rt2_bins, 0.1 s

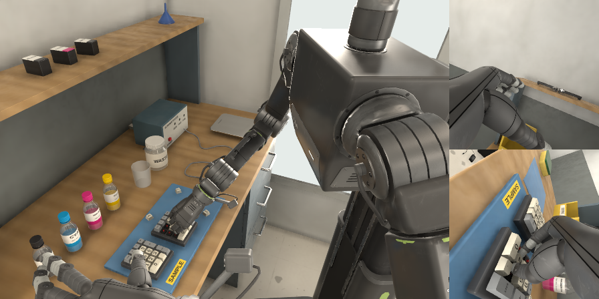R 395 -97 44, 42 -28 -86, 56 83 0, 4, tips 13 27 104, 13 51 106, 5 37 59, -8 34 53, -18 33 47. L 446 283 423, 51 -82 -26, -82 -38 -42, 81, tips 13 10 103, 18 -89 104, 3 -89 105, -11 -90 102, -24 -88 86. Base. Camera 323 513 732, -7 -82 -57, -100 6 3

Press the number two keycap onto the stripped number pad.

0 128 128 130 128 128 128 255 128 126 128 127 129 128 128 128 128 128 128 128 128 128 128 128 128 128 128 128 128 0 128 128 128 128 128 128 128 128 128 128 128 128 128 128 128 128 128 128
